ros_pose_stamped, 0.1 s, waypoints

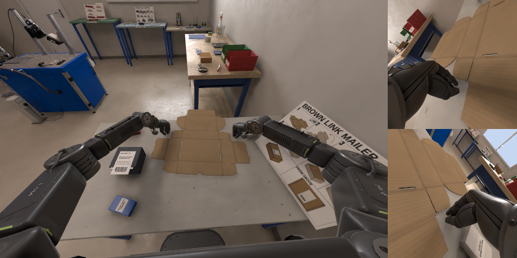R 597 -283 24, 0 0 -100, 92 39 0, 2, tips 12 31 105, 17 45 106, 4 47 105, -10 48 102, -23 49 92. L 647 123 24, 0 0 -100, -68 73 0, 3, tips 12 -32 104, 17 -47 105, 3 -47 105, -11 -48 102, -23 -49 92. Base. Camera 134 -7 610, 67 -5 -74, -7 -100 0
right_pose: {position: {x: 0.5971, y: -0.2834, z: 0.0244}, orientation: {x: 0.550, y: 0.835, z: 0.001, w: 0.002}}
right_gripper: {position: 0.0021}
right_thumb: {thumb_x: 0.0123, thumb_y: 0.0314, thumb_z: 0.1047}
right_index: {index_x: 0.0175, index_y: 0.0454, index_z: 0.1064}
right_middle: {middle_x: 0.0036, middle_y: 0.0467, middle_z: 0.1052}
right_ring: {ring_x: -0.0103, ring_y: 0.0478, ring_z: 0.1021}
right_little: {little_x: -0.0234, little_y: 0.0491, little_z: 0.0920}
left_pose: {position: {x: 0.6472, y: 0.1226, z: 0.0243}, orientation: {x: 0.364, y: -0.931, z: 0.000, w: 0.001}}
left_gripper: {position: 0.0028}
left_thumb: {thumb_x: 0.0123, thumb_y: -0.0315, thumb_z: 0.1042}
left_index: {index_x: 0.0173, index_y: -0.0469, index_z: 0.1054}
left_middle: {middle_x: 0.0029, middle_y: -0.0470, middle_z: 0.1049}
left_ring: {ring_x: -0.0109, ring_y: -0.0478, ring_z: 0.1024}
left_little: {little_x: -0.0232, little_y: -0.0494, little_z: 0.0915}
base: {forward: 0.0000, left: 0.0000, turn_left: 0.000}

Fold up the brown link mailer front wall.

right_pose: {position: {x: 0.5934, y: -0.2807, z: 0.0114}, orientation: {x: 0.555, y: 0.832, z: 0.000, w: 0.002}}
right_gripper: {position: 0.0025}
right_thumb: {thumb_x: 0.0124, thumb_y: 0.0314, thumb_z: 0.1047}
right_index: {index_x: 0.0181, index_y: 0.0492, index_z: 0.1064}
right_middle: {middle_x: 0.0036, middle_y: 0.0468, middle_z: 0.1052}
right_ring: {ring_x: -0.0103, ring_y: 0.0474, ring_z: 0.1021}
right_little: {little_x: -0.0234, little_y: 0.0482, little_z: 0.0920}
left_pose: {position: {x: 0.6434, y: 0.1196, z: 0.0114}, orientation: {x: 0.362, y: -0.932, z: 0.000, w: 0.000}}
left_thumb: {thumb_x: 0.0116, thumb_y: -0.0316, thumb_z: 0.1044}
left_index: {index_x: 0.0184, index_y: -0.0470, index_z: 0.1057}
left_middle: {middle_x: 0.0029, middle_y: -0.0476, middle_z: 0.1048}
left_ring: {ring_x: -0.0109, ring_y: -0.0474, ring_z: 0.1024}
left_little: {little_x: -0.0238, little_y: -0.0490, little_z: 0.0915}
base: {forward: 0.0000, left: 0.0001, turn_left: 0.000}
